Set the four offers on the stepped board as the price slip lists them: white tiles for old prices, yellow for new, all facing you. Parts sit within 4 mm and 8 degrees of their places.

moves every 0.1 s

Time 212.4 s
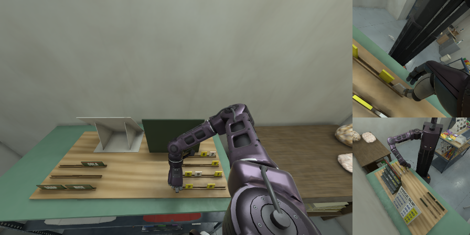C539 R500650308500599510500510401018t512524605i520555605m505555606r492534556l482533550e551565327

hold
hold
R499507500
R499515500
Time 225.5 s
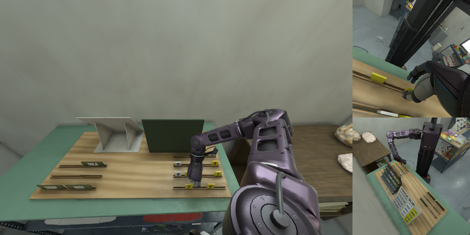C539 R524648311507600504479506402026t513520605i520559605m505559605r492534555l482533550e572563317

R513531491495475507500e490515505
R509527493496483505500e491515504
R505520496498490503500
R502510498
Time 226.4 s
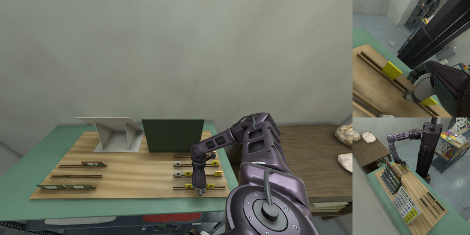C539 R527661309500600500500500400026t513520605i520559605m505559605r492534555l482533550e567569319

R499513500
R499508494
R499503488500500500500l501500500
R500500483
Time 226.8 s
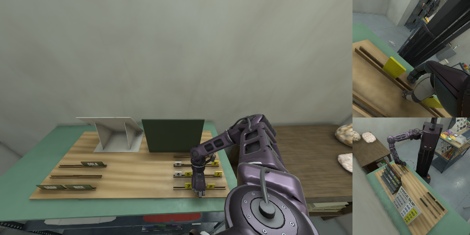C539 R527664307500600500500500400027t513519605i520559605m505559605r492534555l482533550e566571319

R500500481
R500500477t500506499
R499499474t500513498
R498499473499501500500t500521498
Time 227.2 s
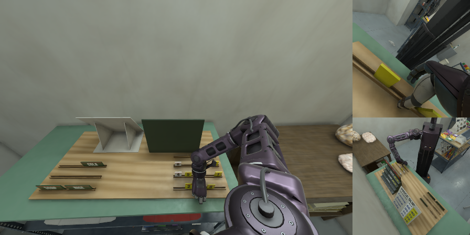C539 R527664301500600501500501400048t513498604i520559605m505559605r492534555l482533550e567571318

R498499473t500530498
R498499475499501499500t500536497
R499499482499501499500t501539495
R500499498t502542494
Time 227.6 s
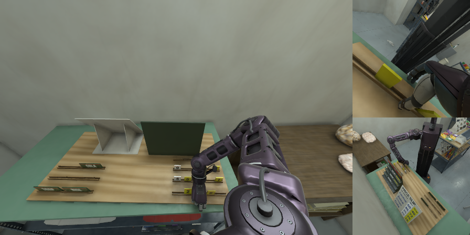C539 R526664295500600501499501400044t511502604i520559605m505559605r492534555l482533550e567572317

R501498512t504542492
R500496516t505539490
R500492513t505531490
R500485508t505523491
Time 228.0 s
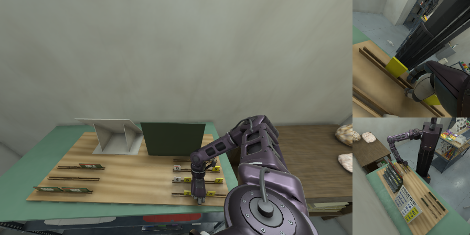C539 R526664301500600500498500400019t512527603i520559605m505559605r492534555l482533550e567571318

R501478504t503516493
R500475502t500491504
R500477501t498478508
R499485501t498478507
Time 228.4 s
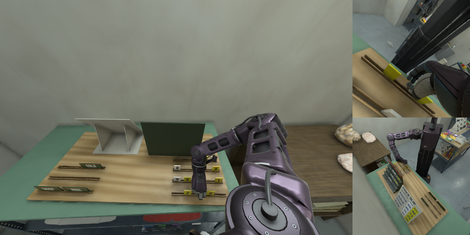C539 R526655303500600500498500400012t514534601i520559605m505559605r492534555l482533550e571567317

R499493500t498486503
hold
hold
hold
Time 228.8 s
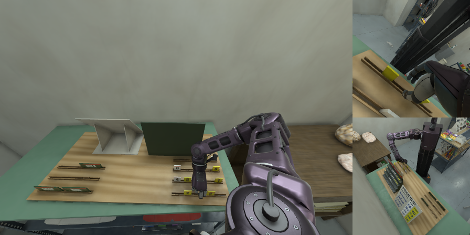C539 R526653303500600500498500400025t512521604i520559605m505559605r492534555l482533550e572566316

hold
hold
R499500500
hold
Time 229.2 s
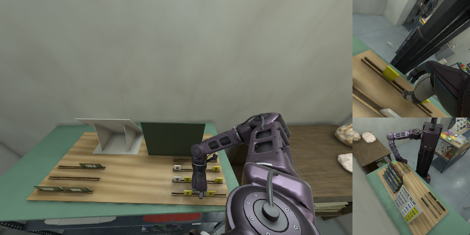C539 R526653304500600500498500400025t512521604i520559605m505559605r492534555l482533550e572567316

hold
hold
R495495499501500500500t500502500m500499500
R490490498502500500500t501506499i500497500m500497499r500500499l500500499
R481486496504501500500t500501500i500499500m500499500r500499500l500499500
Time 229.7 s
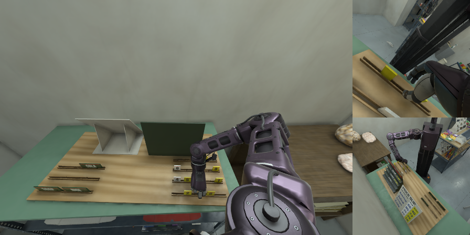C539 R524651303500600501498501400022t513523604i520558605m505558605r492534555l482533550e572566317

R473485494505501500500t501504499i500498499m500497499r500500499l500500499
R469488493506501500500t500499500i500499500m500500501r500500501l500500501
R471494494506501500500t500503500i500498500m500498500r500500499l500501500
R480502496t500507499i499496500m500497499r500500497l500500498
